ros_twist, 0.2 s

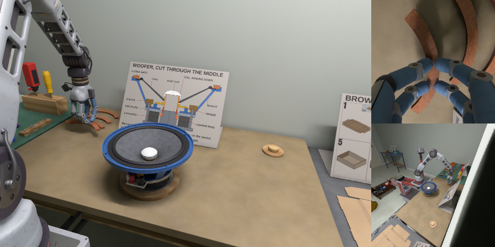R 844 189 56, 0 0 -100, 100 -4 0, 2, tips 18 -8 145, 18 10 145, -18 9 146, -18 -13 146. Base. Camera 108 -412 488, 87 21 -45, 26 -96 5

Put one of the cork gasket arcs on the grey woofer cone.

twist: {linear: {x: -0.043, y: -0.206, z: 0.112}, angular: {x: 0.00, y: -0.01, z: 0.07}}
gripper: {position: 0.000}
thumb: {thumb_x: 0.000, thumb_y: 0.000, thumb_z: 0.000}
index: {index_x: 0.000, index_y: 0.000, index_z: 0.000}
middle: {middle_x: 0.000, middle_y: 0.000, middle_z: 0.000}
ring: {ring_x: 0.000, ring_y: 0.000, ring_z: 0.000}
cmd_vel: {linear: {x: 0.000, y: 0.000}, angular: {z: 0.00}}
